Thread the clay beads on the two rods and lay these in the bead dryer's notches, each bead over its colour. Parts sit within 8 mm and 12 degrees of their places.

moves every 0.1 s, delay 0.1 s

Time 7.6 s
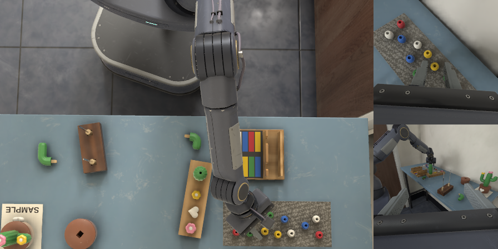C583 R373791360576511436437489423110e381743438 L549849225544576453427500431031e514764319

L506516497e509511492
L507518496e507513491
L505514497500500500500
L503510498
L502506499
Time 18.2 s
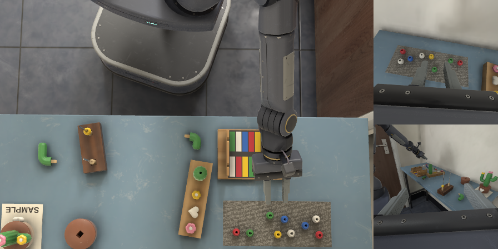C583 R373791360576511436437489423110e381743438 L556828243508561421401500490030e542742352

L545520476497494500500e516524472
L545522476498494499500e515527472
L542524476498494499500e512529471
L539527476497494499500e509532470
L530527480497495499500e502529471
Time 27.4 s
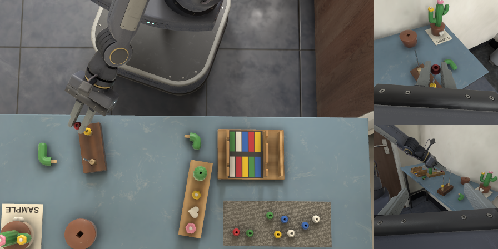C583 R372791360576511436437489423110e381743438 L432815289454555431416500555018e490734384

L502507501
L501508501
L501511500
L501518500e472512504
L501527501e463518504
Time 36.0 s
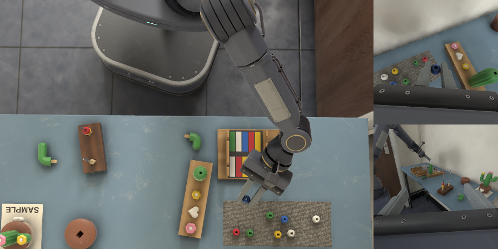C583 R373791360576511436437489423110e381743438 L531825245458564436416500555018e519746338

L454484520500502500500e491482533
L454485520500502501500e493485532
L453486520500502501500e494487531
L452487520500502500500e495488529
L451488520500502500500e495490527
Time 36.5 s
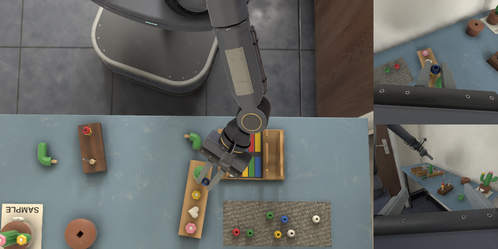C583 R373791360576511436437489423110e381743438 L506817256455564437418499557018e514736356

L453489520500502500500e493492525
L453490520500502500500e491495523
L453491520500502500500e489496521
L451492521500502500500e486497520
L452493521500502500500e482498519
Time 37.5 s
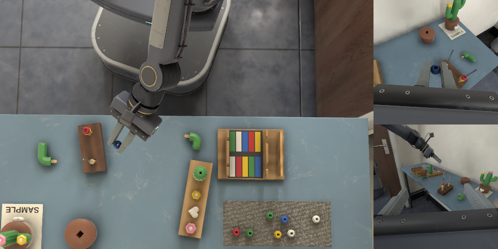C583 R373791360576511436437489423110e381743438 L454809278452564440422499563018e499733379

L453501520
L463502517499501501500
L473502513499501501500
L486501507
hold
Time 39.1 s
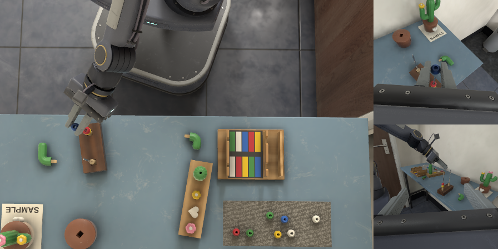C583 R372791360576511436437489423110e381743438 L432811288449563442424500565018e487736386

L502510502e500500494
L501509501e501500493
L501507500e504499491
L501508500e506498489
L501511501e506499487
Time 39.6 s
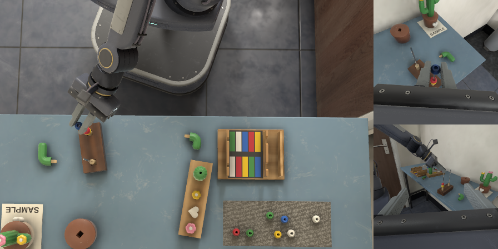C583 R372791360576511436437489423110e381743438 L432817289449563441424500565018e489735382

L501516501e502501486
L502521501501500500500
L502528501
L501530501
L501524500499500500500
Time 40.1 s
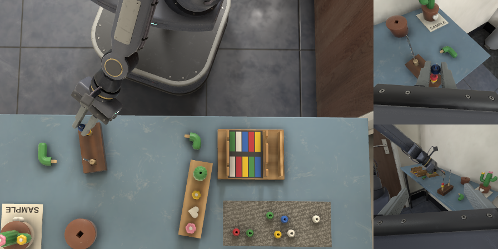C583 R373791360576511436437489423110e381743438 L432827290450564442424499565018e483738378

L502517501499500500512
L502508501
hold
L501499500
hold
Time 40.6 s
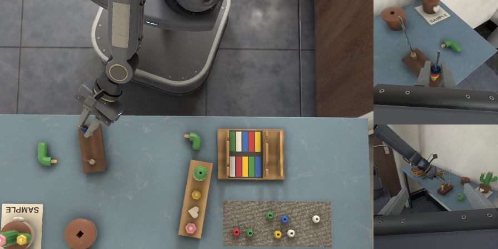C583 R372791360576511436437489423110e381743438 L432835290450564442424500565018e471744380

hold
hold
hold
hold
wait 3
L507488505500499500500
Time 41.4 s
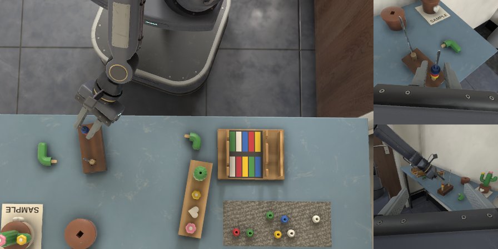C583 R372791360576511436437489423110e381743438 L432835290450564442424500565030e471744380

L516476508500497501500
L528468507499495501500
L538467502499494500500
L546472495500494500500
L550479489500494501500
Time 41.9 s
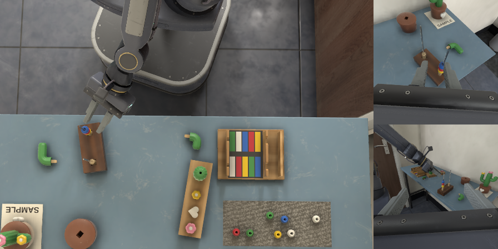C583 R372791360576511436437489423110e381743438 L443823292453563438420500560030e490735383

L551486484499493501500
L552491482499493500500
L551495481499494500500
L552497479499494500500
L551500479499494500500
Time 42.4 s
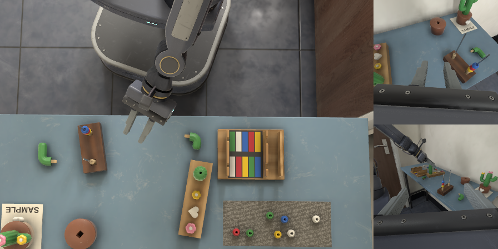C583 R372791360576511436437489423110e381743438 L469816283460562432414499551030e519731377

L552501479500493500500
L552503479500493500500e505502492
L551504479499493500500e497501489
L551505479499494501500e492502485
L550507480499494501500e489503481
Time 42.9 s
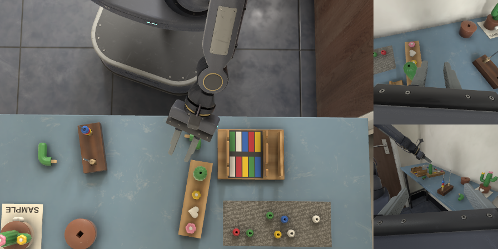C583 R373791360576511436437489423110e381743438 L496818271468561427408500540030e525732372

L551508480499494500500e487505477
L551508480499493500500
L550509480499493500500
L550510481499494500500
L551512481499494500500
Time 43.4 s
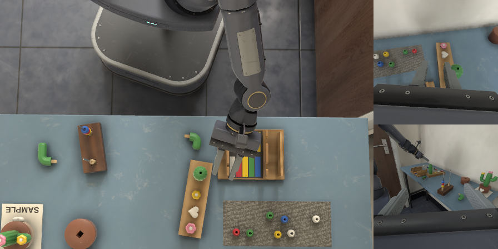C583 R373791360576511436437489423110e381743438 L523822259476560423404499529030e520735359

L550512482499493500500e497517463
L550513482499493500500e499519463
L551513482499493500500e504522463
L550515483499494500500e509525466
L549516484499494500500e512526468
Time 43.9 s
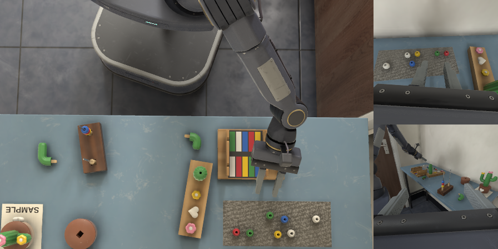C583 R373791360576511436437489423110e381743438 L550830248485559420402500518030e519744340

L550518483499493500500e515529468
L548519483499493500500e517530471
L547523483499493500500e519534471
L543525484499494500500e519534474
L531525486499495500500e515531479
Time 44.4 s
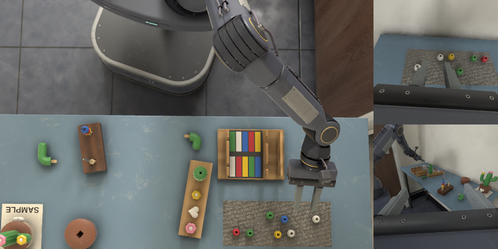C583 R373791360576511436437489423110e381743438 L575840239494558419400499506030e527760323

L518522490499496500500e509524486
L508513494
hold
L500499501
hold
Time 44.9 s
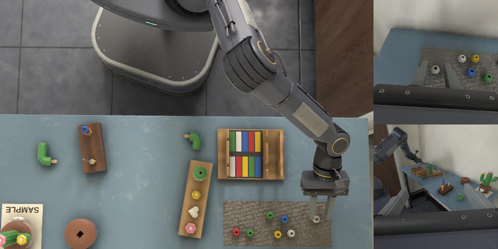C583 R373791360576511436437489423110e381743438 L585849234499557418400499501030e532771317

hold
hold
L498499501
hold
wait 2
L500506497500499499500
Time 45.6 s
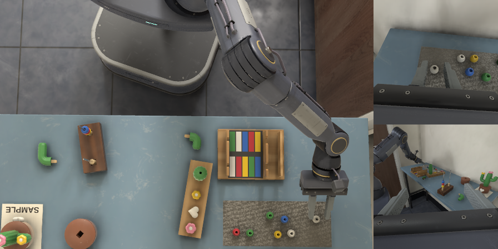C583 R373791360576511436437489423110e381743438 L584849234499557418400499501030e532770317

L501513494
L501516493
L502513494499500500500
L501509496
L500506498
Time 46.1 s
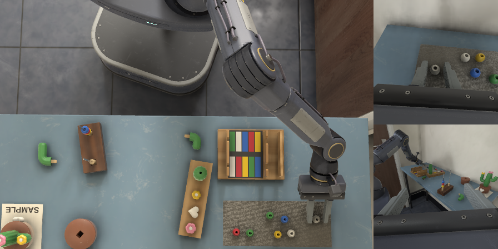C583 R373791360576511436437489423110e381743438 L585855231500557418400500500030e533775314

hold
hold
hold
L500499501500500500485
hold
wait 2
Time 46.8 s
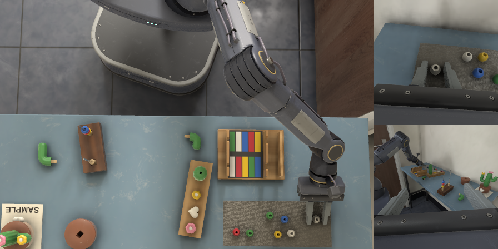C583 R373791360576511436437489423110e381743438 L585857230500557418400500500030e533777313

hold
hold
L498493502
L493482503500501500496
L484472506500503500500e488477510
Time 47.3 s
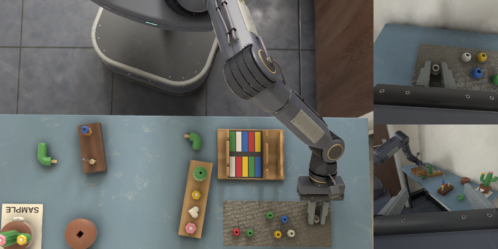C583 R373791360576511436437489423110e381743438 L584855230500557418400500500018e533776314

L472467511500505500500e482470515
L463466514500505500500e479465521
L458468515500505500500e480464525
L456471516500505500500e481466527
L454473517500506500500e482468530
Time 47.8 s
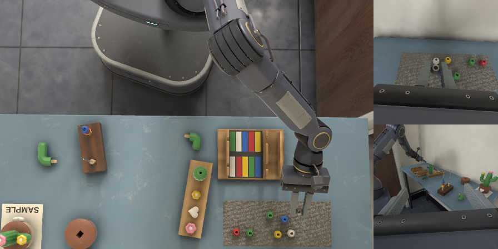C583 R373791360576511436437489423110e381743438 L567839237493556418400500508018e524760323

L453476518500505500500e485470532
L453478517500505500500e488473533
L452479517500505500500e490475534
L452481518501506500500e493478535
L453482518501506501500e496480534
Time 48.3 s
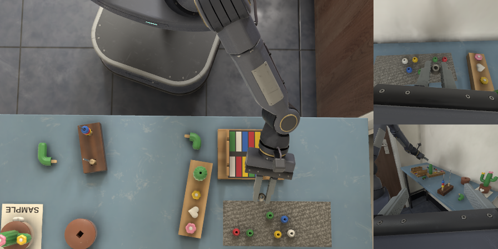C583 R373791360576511436437489423110e381743438 L542827246486556419402501517018e517744341

L451483518500505501500
L451484518500505500500
L451485518500505500500
L452486518500505500500
L450487519500505500500e503493526
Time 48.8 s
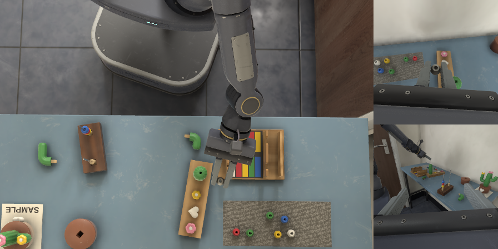C583 R373791360576511436437489423110e381743438 L516818256478557421404500527018e517735359

L450488519500506500500
L449489519500506500500
L450490519500505501500
L451491518500505501500
L450492519500505500500
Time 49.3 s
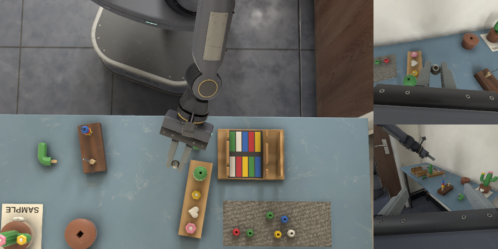C583 R373791360576511436437489423110e381743438 L489813266470557423407500536018e519732371

L449493519500505500500
L450494519500505500500
L450495519500506500500
L450496519500506500500
L451498519500505501500
